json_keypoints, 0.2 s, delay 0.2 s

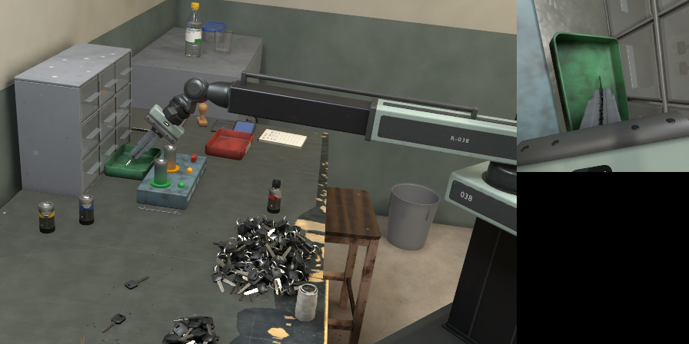R 747 -764 818, 59 -29 -76, 59 -49 64, 5. Camera 1513 680 1520, -59 -69 -41, -78 61 9
{"arm": {"points": [676.9, -729.9, 909.1, 739.8, -758.2, 810.1, 754.4, -770.5, 826.1]}}

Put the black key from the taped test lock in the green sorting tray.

{"arm": {"points": [676.9, -730.0, 909.6, 734.2, -753.7, 804.6, 760.0, -775.4, 832.7]}}
